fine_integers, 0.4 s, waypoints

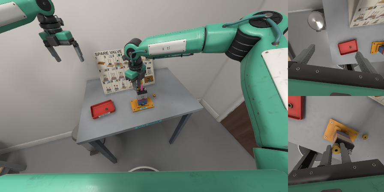R 559 35 165, 0 0 -100, 78 -63 0, 22. L 625 378 302, 0 0 -100, 0 -100 0, 110. Camera 136 1 529, 69 -1 -72, -1 -100 0
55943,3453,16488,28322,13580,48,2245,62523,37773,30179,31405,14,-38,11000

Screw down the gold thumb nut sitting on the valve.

55857,3566,16496,26257,17214,65,3745,62514,37779,30176,31413,14,-23,11000
